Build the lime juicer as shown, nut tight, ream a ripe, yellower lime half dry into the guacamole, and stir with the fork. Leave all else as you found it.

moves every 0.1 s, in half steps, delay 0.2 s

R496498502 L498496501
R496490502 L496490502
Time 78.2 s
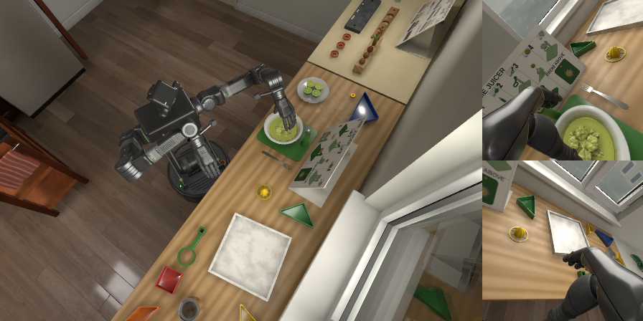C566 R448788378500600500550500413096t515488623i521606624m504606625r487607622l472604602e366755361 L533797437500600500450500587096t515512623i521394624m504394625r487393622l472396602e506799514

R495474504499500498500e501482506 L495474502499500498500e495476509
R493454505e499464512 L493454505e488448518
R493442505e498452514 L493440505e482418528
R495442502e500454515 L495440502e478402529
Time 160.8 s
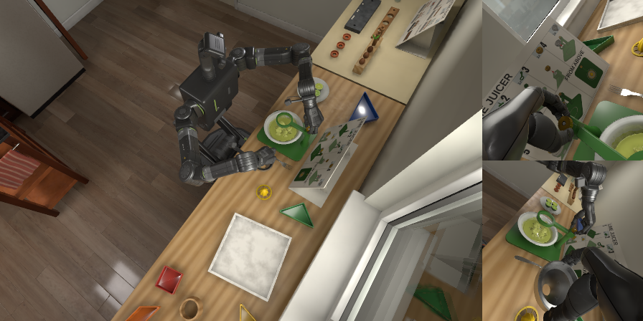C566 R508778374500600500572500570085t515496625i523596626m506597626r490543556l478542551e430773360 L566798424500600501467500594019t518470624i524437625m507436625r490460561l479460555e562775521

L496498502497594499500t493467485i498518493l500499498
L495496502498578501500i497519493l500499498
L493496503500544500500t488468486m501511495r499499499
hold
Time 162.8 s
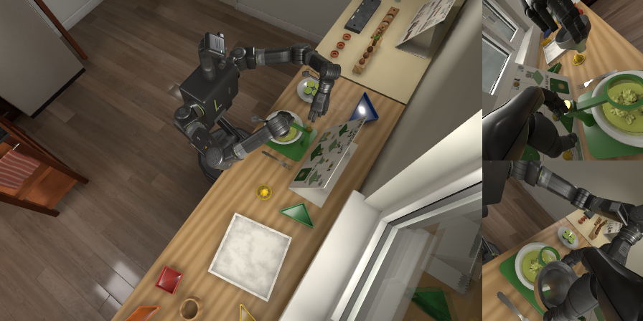C566 R530773415500600500534500594085t515496625i523596626m506597626r490543556l478542551e463766376 L573788441500600500534500594043t518482624i524424625m506423625r490459561l478459555e562776527

R549516596502470499500 L541516624500472500500t499502500r500500502e475514612
R535516574500476500500e545482572 L539518625500472500500e468516606
R521510548499484498500e524478549 L541526624503472501500l500500501e461516600
R507498521e508478523 L540534620502472499500e456514594
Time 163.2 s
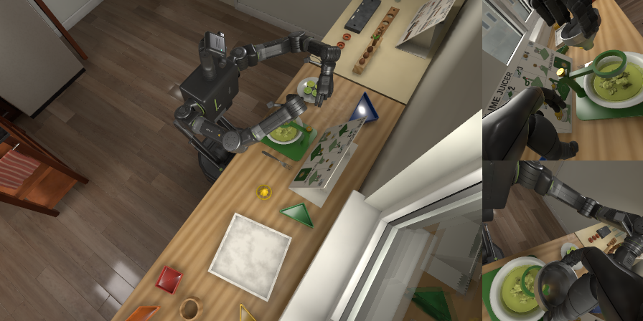C566 R542776438500600500510500599085t515496625i523596626m506597626r490543556l478542551e479764394 L582792467500600499514501599061t516491624i524415625m507415625r490460565l478460558e559780552

R499498503e501490508 L538548617500472500500e449514592
L536560611500472500500l501500501e443514588
L535570605500472500500e444508577
L535576598502472499500
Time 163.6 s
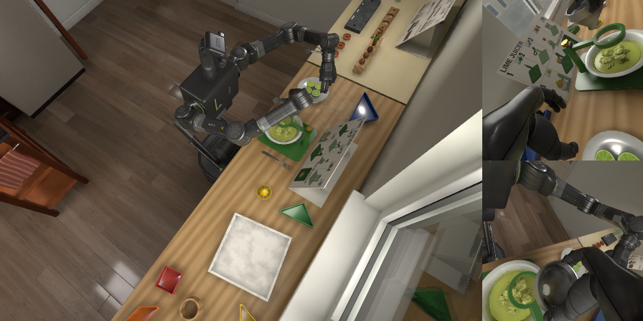C566 R546777444500600500503500600085t515496625i523596626m506597626r490543556l478542551e482761400 L591800492500600500495500600062t515492624i524415625m507414625r490460566l478460559e550783572

L530570587500476500500
L521554567500480500500
L512534543500488500500
L504514518
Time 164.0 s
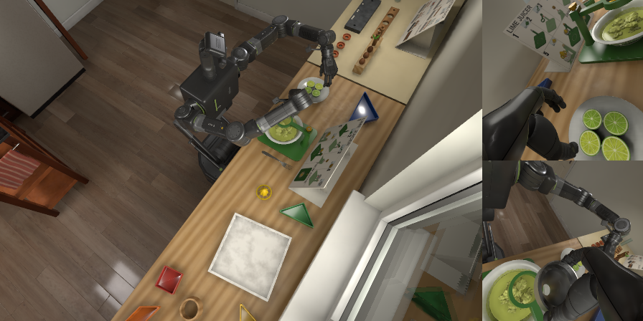C566 R546777444500600500503500600085t515496625i523596626m506597626r490543556l478542551e482761399 L599815512500600500476500597062t515492624i524415625m507414625r490460566l479460560e539784586

R497498499
hold
hold
hold
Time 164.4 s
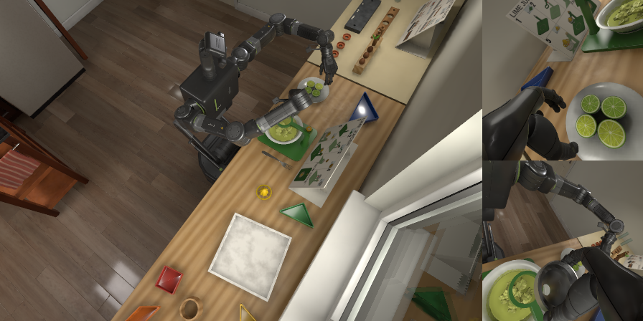C566 R546777444500600500503500600085t515496625i523596626m506597626r490543556l478542551e482761399 L601820518500600499471500596062t515492624i524415625m507414625r490460566l479460560e537784589

hold
R495498498
R492498497 L497496497
hold
R495496498
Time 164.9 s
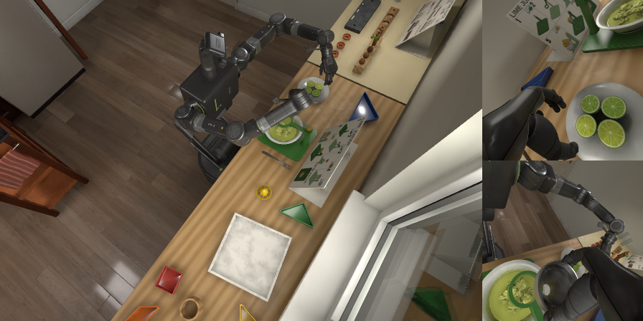C566 R546777444500600500503500600085t515496625i523596626m506597626r490543556l478542551e482761399 L601820518500600500471500596062t515492624i524415625m507414625r490460566l479460560e537784589

L496496500
hold
hold
R478512501
R461528502
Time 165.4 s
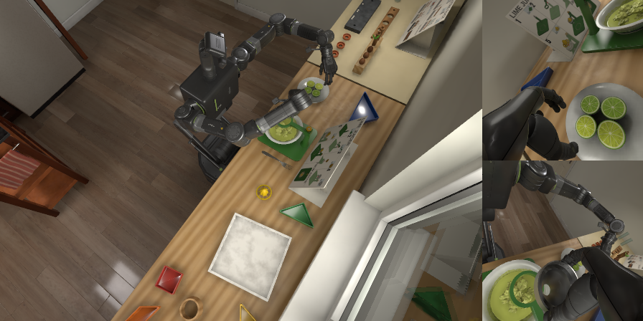C566 R545777444500600500503500600085t515496625i523596626m506597626r490543556l478542551e481761399 L600819517500600500471500596062t515492624i524415625m507414625r490460566l479460560e537784589

R459542501502500499500
R467548499 L497496497
R481554502e486534473
R492556501
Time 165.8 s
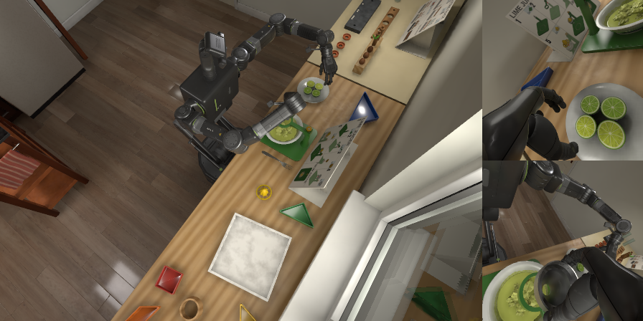C566 R539784444501600500503500600085t515496625i523596626m506597626r490543556l478542551e478766392 L600819517500600500471500596062t515492624i524415625m507414625r490460566l479460560e537784589

R498556501
R497554499
R497544499
R496530500
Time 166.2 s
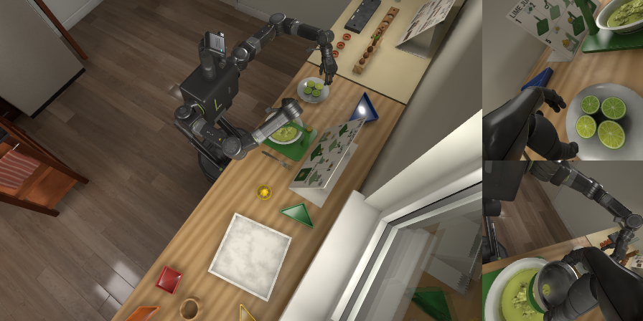C566 R538794444500600500503500600085t515496625i523596626m506597626r490543556l478542551e476773387 L600819517500600500471500596062t515492624i524415625m507414625r490460566l479460560e537783589

R496522500
R496518500
R497510499
hold
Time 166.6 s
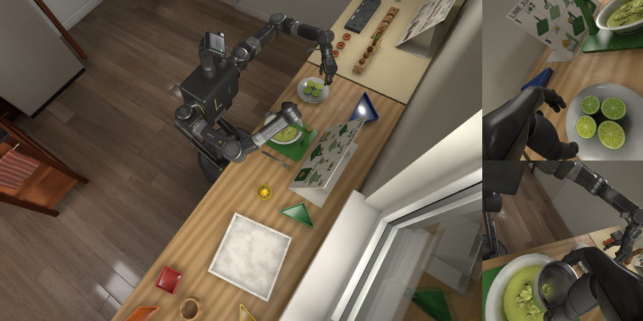C566 R538802444500600500503499600085t515496625i523596626m506597626r490543556l478542551e476778386 L600819517500600500471500596062t515492624i524415625m507414625r490460566l479460560e537783589

hold
R497502499t500514501i500492501m500494500 L490522498502496499500
R497498499t500505500i500497500m500498500 L486546498502494499500
Rt500499500i500501500m500501500 L482558499500492500500
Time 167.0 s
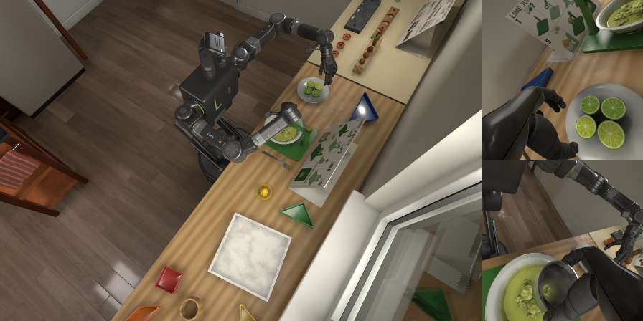C566 R538802444501600500503500600085t515496625i523596626m506597626r490543556l478542551e476778386 L600820517500600500471500596062t515492624i524415625m507414625r490460566l479460560e537783589

R498494501m500501500 L486552498
R497472499t500499500i499502500m500502500 L491546500
R495450493t500503501i500499500m500499500r500497510l501497509e503466507 L496536500t500496500i500504500m500503500
R488440473500504500500t500508501i500497500m500497500r500497509l501497507 L497520499t500494500i500506500m500505500
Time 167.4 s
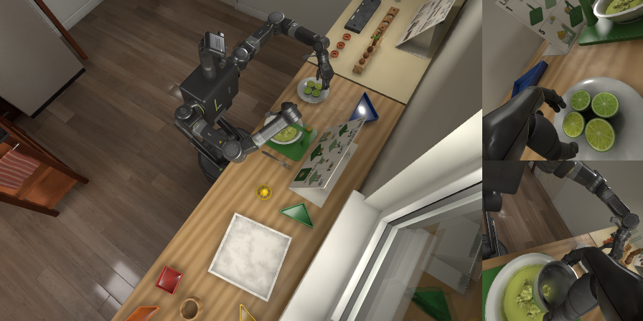C566 R538802444500600500503500600089t515494624i524598626m506598626r490543556l478542551e476778386 L598831517500600500467500594062t515492624i524415625m507414625r490460566l479460560e534783591

R480448445500508500500t500509501i500496501m500496500r500499503l501499503 L497506499m500505500
R470462411500512500500t500499500i500499500m500499500r500500503l500500502 Lt500495500i500505500m500505500
R463472385500514500500t500501499i500494500m500494500e444494446 Lt500496500i500504500m500505500
R460482374501516502500t500507499i500491499m500489500e436496445 Lt500496500i500504500m500505500
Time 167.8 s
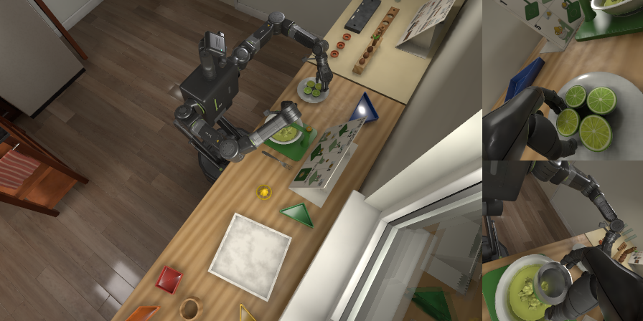C566 R537793439500600500506500600080t515501625i523596626m506596626r490540564l479539557e473773384 L598835517500600500467500594052t515487624i523420625m507419625r490460566l479460560e534783591

R459486372501516502500i500490499m500489499e434498450 Lt500496500i500504500m500505500
R461488375500516500500t500503500i500496500m500495500 Lt500501500i500499500m500505500
R461496375498516501500t500503500i500497500m500498500 Lm500505500
R461504375498516501500t500502500i500498500m500499500 Lm500505500
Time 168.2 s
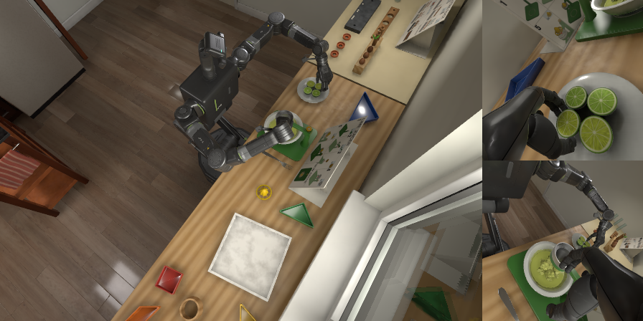C566 R528788412500600501518499598063t515507625i523585625m506585625r490540566l478539559e461772373 L598835517500600500467500594044t515484624i524424625m506426625r490460566l479460560e534784591

R461512375500516500500t500507500i500496500m500497500r500500497l501500498e445506470 Lt500496500i500501500m499500500
R460530380500516500500t500502500i500499500m500499500r501500500l501500500 Lt500491499i500503500m500501499r500500498l500500498
R461548386498516501500t500503500i500498500m500498500r501500500 Lt500490499i500504500r500500497
R465568395498516501500t500499500i500501500m500501500r500500501 Li500504500m500504499l500500497
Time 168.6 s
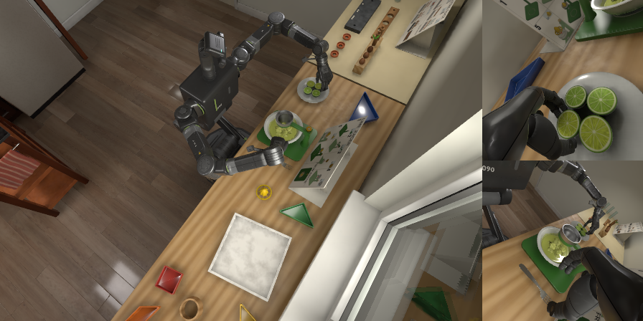C566 R521790387500600501529499596056t515511625i523582625m506583625r490540565l479539558e449774366 L598835517500600500467500594044t515484624i524423625m506428625r490460566l479460559e534783591

R469582404498516501500l500500501 Lr500500497
R470590413500516500500 L498498501502498499500m500505499r500500497l500500498
R474586420500516500500e465532489 Lm500504499r500500497l500499498
R476568436500512500500 Lr500500497l500499498
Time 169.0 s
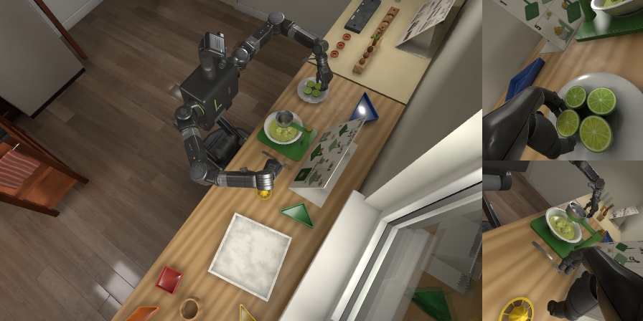C566 R514805366500600501539500592057t515511625i523583625m506583625r490540566l479539559e440780362 L598835517500600500467500594041t515482624i524424625m506428625r490460562l479460556e534784591

R483548455497508499500 L496496500
R490524478497504499500 Lr499499498l500499498
R496508491
hold
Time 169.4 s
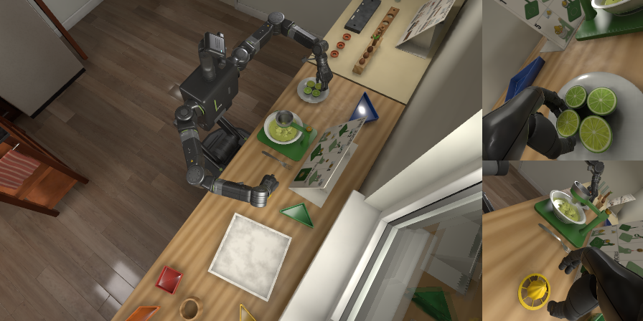C566 R510818354500600500546500589057t515511625i523583625m506583625r490540566l479539560e434786360 L598835517500600501466500594041t515482624i524424625m506428625r491460559l478459554e534784591

Lr500498499
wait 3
R498496501
hold
hold
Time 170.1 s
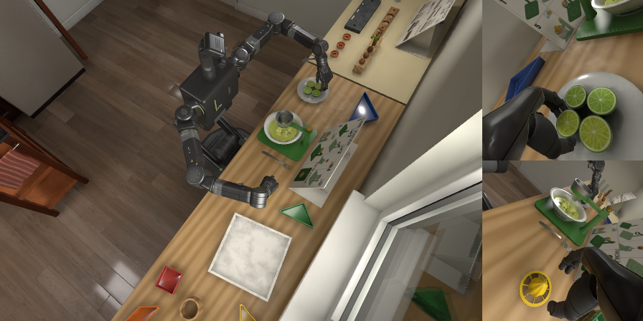C566 R510818354500600500547500588057t515511625i523583625m506583625r490540566l479539560e434786360 L598835517500600501466500594041t515482624i524424625m506428625r490457557l478458553e534784591

hold
R493522505 L497476499
R487544510 L497456499
R483560512502502499500 L497438499
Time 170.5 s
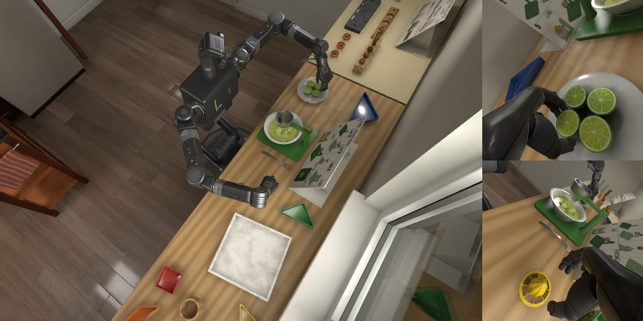C566 R511818354500600500547500588057t515511625i523583625m506583625r490540566l479539560e434786360 L598835517500600501466500594041t515482624i524424625m506428625r490457557l478458553e534784591

R484558509 L496434500
R490554507 L496440500
R493548505 L498454501
R496540502 L498472501
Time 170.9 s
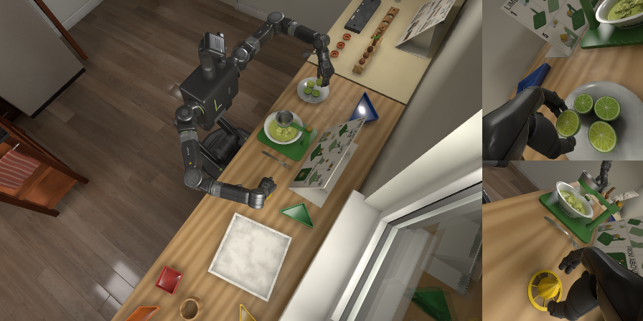C566 R508830356500600501547499588057t515511625i523583625m506583625r490540566l479539560e430792360 L597824517500600500466500594041t515482624i524424625m506428625r490457557l478458553e534783591

R498534501e498508501
R498520501
hold
hold
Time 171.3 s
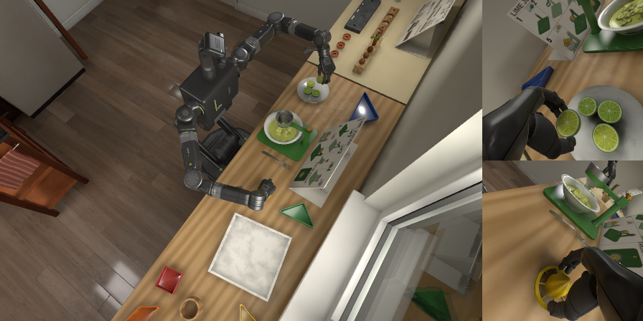C566 R508838357500600501547499588057t515511625i523583625m506583625r490540566l479539560e429796360 L597819517500600500466500594041t515482624i524424625m506428625r490457557l478458553e534783591

hold
Rt500505500i500495500m500495500
R497498499
Ri500495500m500495500
Rt500504500i500495500m500495500
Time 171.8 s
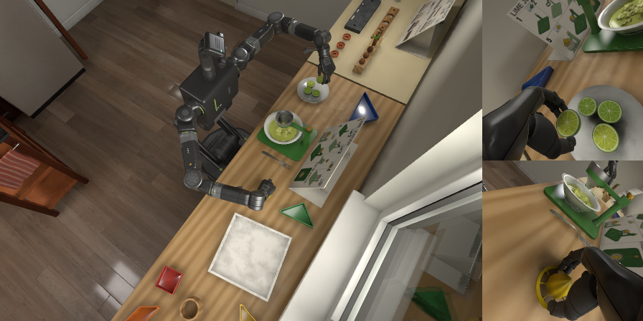C566 R508838357500600501547499588053t515513625i523580625m506581625r490540566l479539560e428796360 L597819517500600501466500594041t515482624i524424625m506428625r490457557l478458553e534783591

Rt500504500i500495500m500495500
Rt500504500i500495500m500495500
Rt500504500i500495500m500495500
Rt500505500i500495500m500495500 Lt501494499i499504499
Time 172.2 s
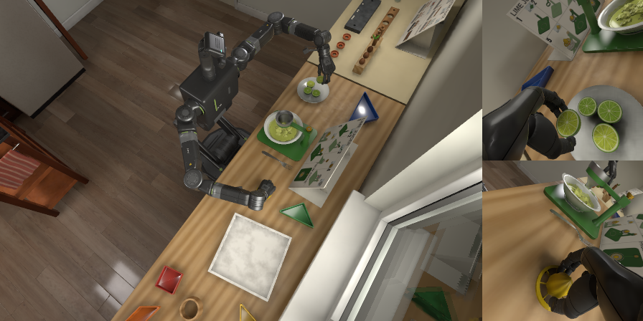C566 R508838357500600501547499588041t515518625i523574625m506574625r490540566l479539560e428795360 L597819517500600501466500594041t515482624i524424625m506428625r490457557l478458553e534783591

Rt499500500i500498500m500498500
Rt500508498i500497499m500497499l500500499
Rt501517496i499494498m500494497r500500497l500500497
Rt502523494i499491497m500491496l501500497
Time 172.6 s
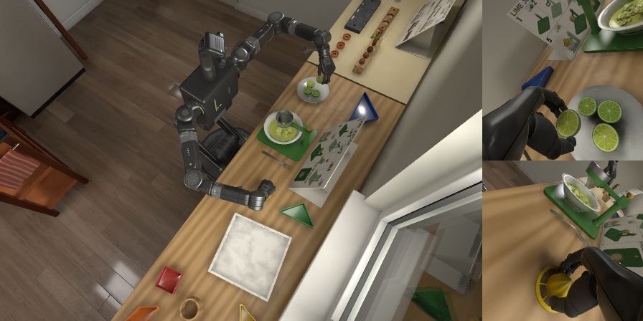C566 R508838357500600501547499588037t515518625i523571626m506571626r490540566l479539560e428796360 L597819517500600501466500594041t515483624i523425625m506429625r490457557l478458553e534783591

Ri499490498m500490497r500500497
Ri499489498m500489497r500500497l501501497
hold
Rr500500497l500500498
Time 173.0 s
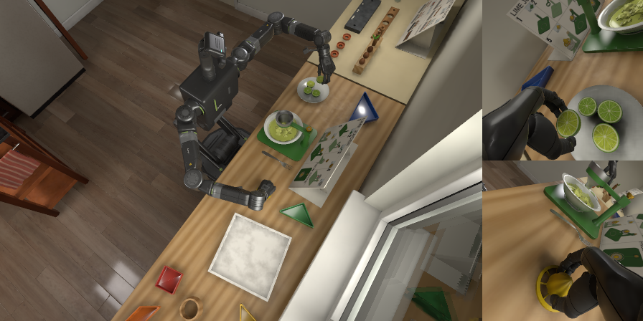C566 R508838357500600501547499588034t515522624i524571625m506571625r490540562l479539557e428796360 L597819517500600501466500594041t515483624i523425625m506429625r490457557l478458553e534783591

Rr500500497l500500498
R497494499
R497472499
R497444499r500501498l500501499
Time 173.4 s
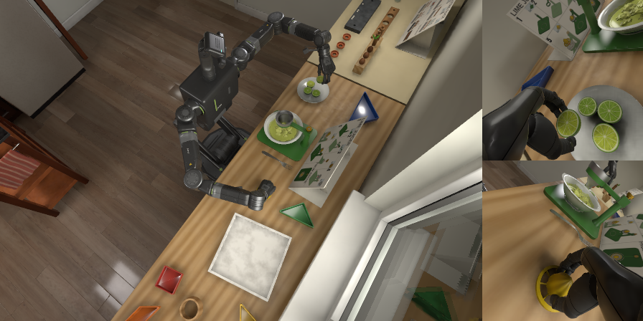C566 R508838357500600501547499588034t515521624i524570625m507571625r490540559l479540553e428796360 L597819517500600501466500594041t515483624i523425625m506429625r490457557l478458553e534783591

R498416501
R499402507500502500500
R508390527500512500500t502521495r499501499l500501499e503454497
R517388549500522500500e497452497
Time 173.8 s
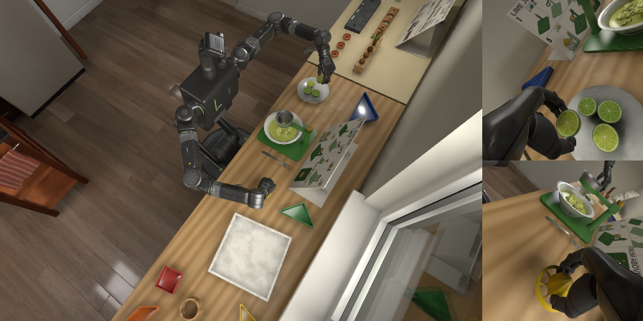C566 R508827357500600501548499588034t515521624i524570625m507571625r491541557l479541552e429792359 L597819517500600501466500594041t515483624i523425625m506429625r490457557l478458553e534783591

R525388568500530500500
R527394577500536500500r500502499
R532402588500540500500
R534414597500540500500
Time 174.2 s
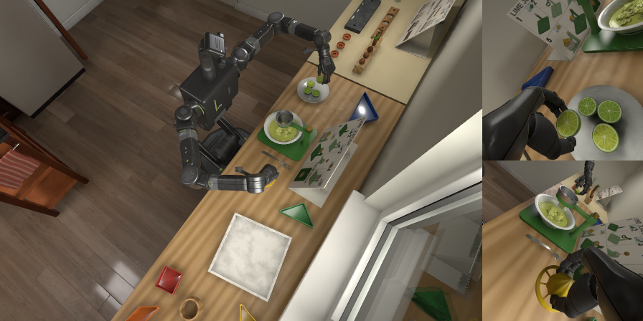C566 R512805367500600500561500579034t516521624i524570625m507571625r490542556l478542551e429783359 L597819517500600501466500594041t515483624i523425625m506429625r490457557l478458553e534783591

R539434608502540499500e524456509
R543452617502540499500e534456513
R544472625502540499500e540458517
R544486625502540499500
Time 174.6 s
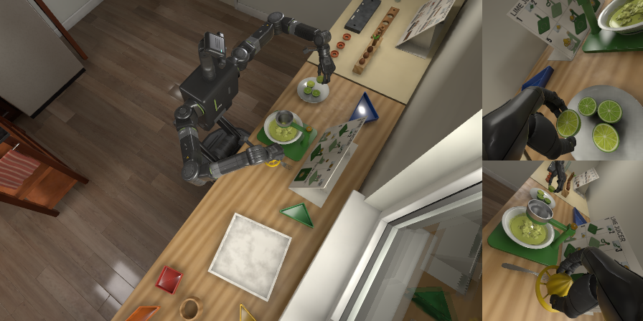C566 R520790387500600500580500560034t516521624i524570625m507571625r490543556l478542551e432775360 L597819517500600500466500594041t515483624i523425625m506429625r490457557l478458553e534783591

R546492624502540499500 Lt499493500i500503500
R546496624500538500500 L497498499
R545494622500536500500e576450549
R543494617502536499500e575450557
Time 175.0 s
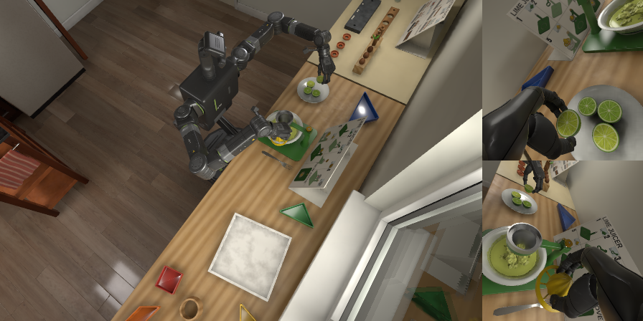C566 R530787412500600500593500536034t516521624i524570625m507571625r490543556l478542551e442767365 L597819517500600501466500594041t515483624i524425625m506429625r490457557l478458553e534782591

R533494595502530499500e564456555
R521498567500522500500
R508494534499512498500
hold
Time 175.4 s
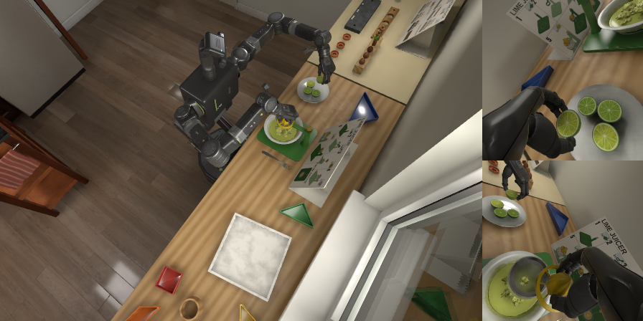C566 R538786434499600500599501514034t516521624i524570625m507571625r490543556l478542551e457757375 L598819517500600501466500594041t514483625i524425625m506429625r490457557l478458553e535783591

Lt501493499
R497498499502500499500
hold
R497506508
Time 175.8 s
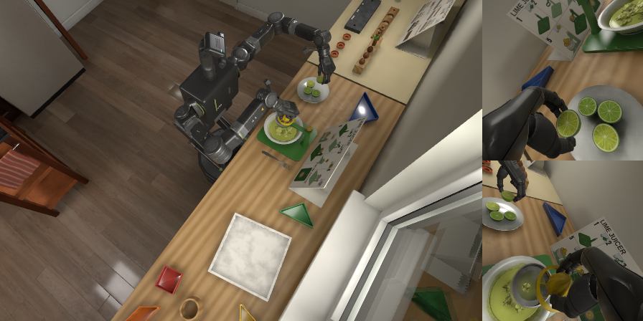C566 R539786436500600500599500511034t516521624i524570625m507571625r490543556l478542551e460755378 L597819517500600501466500594041t515483625i524425625m506429625r490457557l478458553e535783591

R494520522
R491532534499500498500
R492536536
R492536527
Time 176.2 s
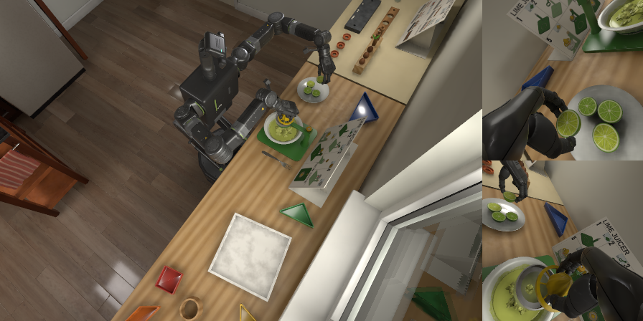C566 R539789439500600501599500511034t516521624i524570625m507571625r490543556l478542551e461756378 L598819517500600500466500594041t515483624i524425625m506429625r490457557l478458553e535783591

R496534515
R496530506
R496526500
R496522500
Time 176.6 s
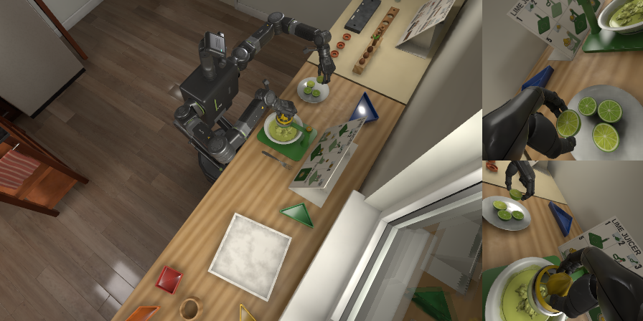C566 R538796444501600500599499511034t516521624i524570625m507571625r490543556l478542551e464758380 L598819517500600500466500594041t515483624i524425625m506429625r490457557l478458553e535783591

R497518499
R497512499
R497506499
hold
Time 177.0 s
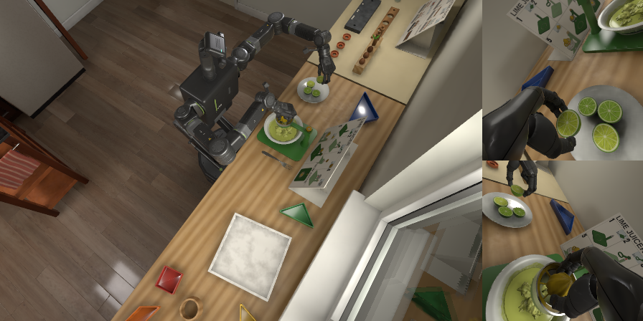C566 R538801444501600500599499511034t516521624i524570625m507570625r490543556l478542551e464761379 L598819517500600500466500594041t515483624i524425625m506429625r490457557l478458553e535783591

R497504499500498500500
hold
R497504499500500500500
hold
hold
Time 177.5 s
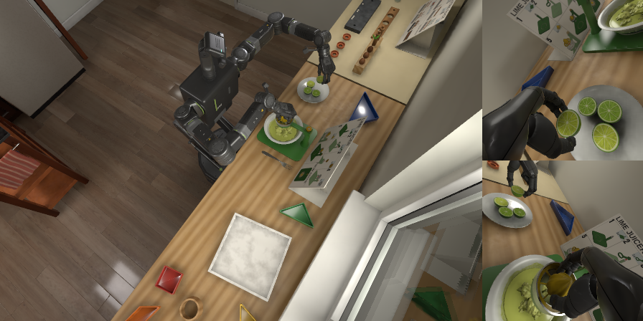C566 R538801444502600500599498511034t516521624i524570625m507570625r490543556l478542551e464761379 L597819517500600500466500594041t515483624i524425625m506429625r490457557l478458553e535783591

R497502499t502516497i499492499m499492498
R497498499t501505499i500497499m500497499
Rt500499500i500501500m500501500
R497494499t500499500 L496494495498500501500
R497472499t500499500i500502500m500502500e499480507 L485480480492496506500
